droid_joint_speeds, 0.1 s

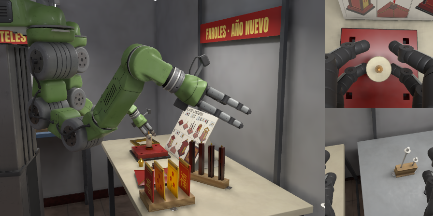R joints 46 -16 79 75 72 -107 95, 545 -449 438, 87 0 -50, 0 -100 1, 126, tips 18 -74 147, 18 74 147, -18 74 147, -18 -74 147. L joints 57 -9 54 55 52 -90 68, 456 577 118, 56 10 -82, 17 -99 0, 24, tips 18 20 147, 18 -20 147, -18 -22 147, -18 22 147. Torso joints 784. Base. Camera 267 -1170 576, 15 98 -17, 99 -15 -2

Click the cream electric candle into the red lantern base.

[0.00, 0.00, 0.00, 0.00, 0.00, 0.00, 0.00, 0.00, 0.000, 0.000, 0.000, 0.000, 0.000, 0.000, 0.000, 0.000, 0.000, 0.000, 0.000, 0.000, -0.01, 0.00, -0.03, -0.01, -0.02, 0.05, -0.03, 0.81, 0.000, 0.000, 0.000, 0.000, 0.000, 0.000, 0.000, 0.000, 0.000, 0.000, 0.000, 0.000, 0.000, 0.000, 0.000, 0.00]
